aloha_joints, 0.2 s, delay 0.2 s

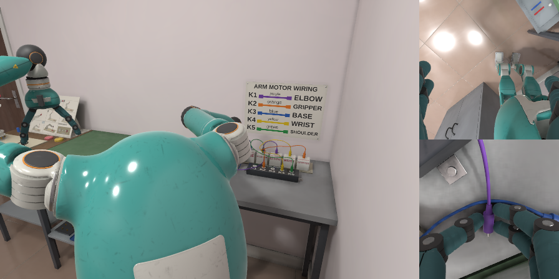R joints 104 18 127 77 85 70 2, 485 -503 837, 0 -1 -100, -28 96 -1, 9, tips 0 -14 146, 12 12 147, -12 12 147. L joints 115 82 -61 112 -58 109 -27, 366 244 1179, 0 0 -100, 0 -100 0, 126, tips 0 75 145, 12 -74 147, -12 -74 147. Torso joints 462. Base. Camera -541 104 1453, 85 -39 -36, -42 -91 -1
[2.001, 1.439, -1.063, 1.961, -1.020, 1.899, -0.465, 1.00, 0.000, 0.075, 0.145, 0.012, -0.074, 0.147, -0.012, -0.074, 0.147, 1.821, 0.311, 2.212, 1.341, 1.482, 1.226, 0.028, 0.07, 0.000, -0.014, 0.146, 0.012, 0.012, 0.147, -0.012, 0.012, 0.147, 0.462, 0.000, 0.000, 0.000]

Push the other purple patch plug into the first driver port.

[2.004, 1.437, -1.062, 1.959, -1.020, 1.901, -0.463, 1.00, 0.000, 0.075, 0.145, 0.012, -0.074, 0.147, -0.012, -0.074, 0.147, 1.815, 0.313, 2.218, 1.334, 1.483, 1.229, 0.031, 0.00, 0.000, 0.010, 0.133, 0.012, -0.007, 0.138, -0.012, -0.007, 0.138, 0.461, 0.000, 0.000, 0.000]
